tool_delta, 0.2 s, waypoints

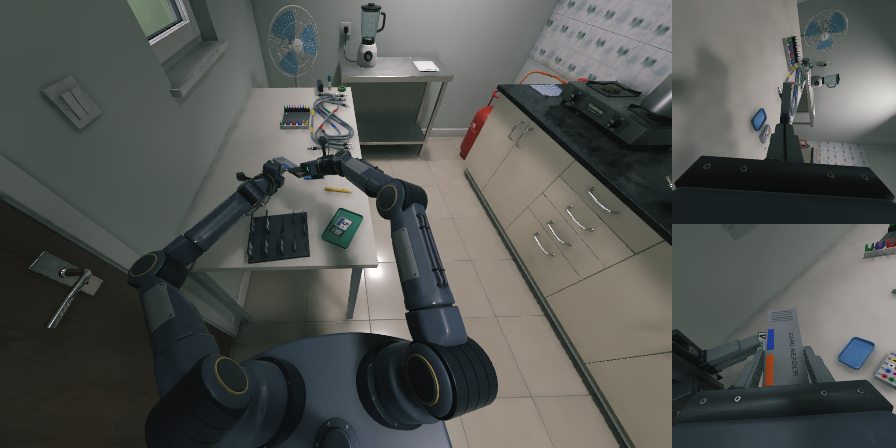R -154 571 723, -82 41 40, 56 37 75, 55. L -210 559 704, 22 32 92, 28 -93 25, 2. Camera 703, 0 79 61, 100 0 0

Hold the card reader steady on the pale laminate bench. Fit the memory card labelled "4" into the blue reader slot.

R500487501504500499491 L496501509500499500498
